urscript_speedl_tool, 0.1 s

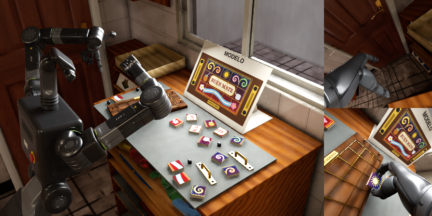R -96 852 1358, -6 99 -16, 93 11 34, 43, tips 15 17 124, 24 75 125, 6 75 125, -10 42 56, -22 41 51. L -399 777 1628, 0 100 0, 62 0 -78, 96, tips 15 12 123, 23 -104 125, 6 -107 126, -10 -40 66, -21 -39 60. Base. Camera 1811, -4 54 84, 100 7 0

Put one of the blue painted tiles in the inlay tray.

speedl(in_tool([0.042, -0.015, 0.047, -0.06, -0.07, -0.07]), a=5) # right
rq_move(179) # right
set_thumb([0.000, 0.000, 0.000]) # right
set_index([0.000, 0.000, 0.000]) # right
set_middle([0.000, 0.000, 0.000]) # right
set_ring([0.000, 0.000, 0.000]) # right
set_little([0.000, 0.000, 0.000]) # right
speedl(in_tool([0.000, 0.000, 0.000, 0.00, 0.00, 0.00]), a=5) # left
rq_move(0) # left
set_thumb([0.000, 0.000, 0.000]) # left
set_index([0.000, 0.000, 0.000]) # left
set_middle([0.000, 0.000, 0.000]) # left
set_ring([0.000, 0.000, 0.000]) # left
set_little([0.000, 0.000, 0.000]) # left
set_base([0.000, 0.000, 0.00])
